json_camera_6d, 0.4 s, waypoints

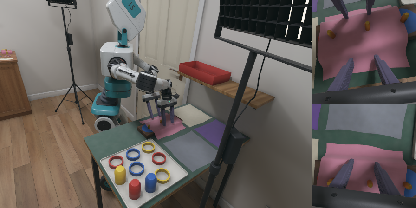R 83 125 1183, 8 96 28, -82 22 -53, 56. L -1 85 1296, 24 97 2, -82 22 -53, 56. Base. Camera 723, 8 -87 -48
{"right": {"position": [0.083, 0.125, 1.183], "rotation": [0.565, 0.192, -0.802, -0.822, 0.220, -0.526], "gripper": 0.056}, "left": {"position": [-0.001, 0.085, 1.296], "rotation": [0.515, -0.113, -0.850, -0.822, 0.216, -0.527], "gripper": 0.056}, "base": [0.000, 0.000, 0.000]}

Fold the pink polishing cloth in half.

{"right": {"position": [0.081, 0.134, 1.188], "rotation": [0.565, 0.192, -0.802, -0.821, 0.220, -0.526], "gripper": 0.056}, "left": {"position": [-0.002, 0.095, 1.302], "rotation": [0.515, -0.114, -0.850, -0.822, 0.215, -0.527], "gripper": 0.056}, "base": [0.000, 0.000, 0.000]}
